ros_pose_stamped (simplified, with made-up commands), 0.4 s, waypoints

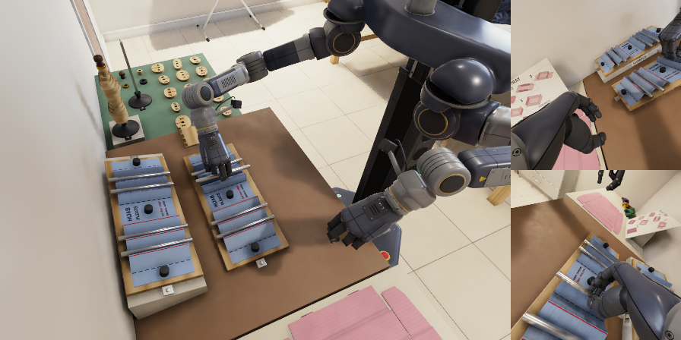R 546 -49 66, 0 0 -100, 0 100 0, 7, tips 15 35 125, 24 57 126, 6 57 125, -10 43 56, -22 42 51. L 383 312 169, 8 -17 -98, -100 0 -8, 27, tips 15 -26 124, 23 -68 125, 7 -68 125, -10 -40 66, -21 -39 60. Base. Camera 706 585 790, -26 -62 -74, -92 39 -1
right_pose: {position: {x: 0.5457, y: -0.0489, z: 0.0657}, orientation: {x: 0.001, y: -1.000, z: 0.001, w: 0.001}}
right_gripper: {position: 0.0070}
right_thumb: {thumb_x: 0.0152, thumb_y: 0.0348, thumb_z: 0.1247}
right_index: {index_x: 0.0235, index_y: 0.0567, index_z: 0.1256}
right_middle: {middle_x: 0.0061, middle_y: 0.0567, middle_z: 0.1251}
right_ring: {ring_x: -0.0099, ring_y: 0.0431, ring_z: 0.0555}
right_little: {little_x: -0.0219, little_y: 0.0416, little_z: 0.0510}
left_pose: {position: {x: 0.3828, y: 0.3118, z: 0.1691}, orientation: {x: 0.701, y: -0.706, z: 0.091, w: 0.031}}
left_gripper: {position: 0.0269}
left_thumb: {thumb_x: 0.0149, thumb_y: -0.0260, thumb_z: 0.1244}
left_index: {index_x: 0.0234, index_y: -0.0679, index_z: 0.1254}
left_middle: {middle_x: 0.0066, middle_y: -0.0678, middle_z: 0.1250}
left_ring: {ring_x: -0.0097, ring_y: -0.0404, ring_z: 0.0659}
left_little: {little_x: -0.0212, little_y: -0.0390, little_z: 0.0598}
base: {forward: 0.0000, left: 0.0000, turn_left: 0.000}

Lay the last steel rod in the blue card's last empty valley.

right_pose: {position: {x: 0.5448, y: -0.0516, z: 0.0535}, orientation: {x: 0.001, y: -1.000, z: 0.001, w: 0.001}}
right_gripper: {position: 0.0000}
right_thumb: {thumb_x: 0.0178, thumb_y: 0.0509, thumb_z: 0.1196}
right_index: {index_x: 0.0220, index_y: 0.0488, index_z: 0.1227}
right_middle: {middle_x: 0.0056, middle_y: 0.0491, middle_z: 0.1214}
right_ring: {ring_x: -0.0099, ring_y: 0.0433, ring_z: 0.0552}
right_little: {little_x: -0.0215, little_y: 0.0416, little_z: 0.0511}
left_pose: {position: {x: 0.3828, y: 0.3120, z: 0.1690}, orientation: {x: 0.701, y: -0.706, z: 0.090, w: 0.031}}
left_gripper: {position: 0.0271}
left_thumb: {thumb_x: 0.0150, thumb_y: -0.0265, thumb_z: 0.1244}
left_middle: {middle_x: 0.0066, middle_y: -0.0679, middle_z: 0.1250}
left_ring: {ring_x: -0.0097, ring_y: -0.0404, ring_z: 0.0660}
left_little: {little_x: -0.0206, little_y: -0.0389, little_z: 0.0591}
base: {forward: -0.0001, left: -0.0002, turn_left: 0.000}
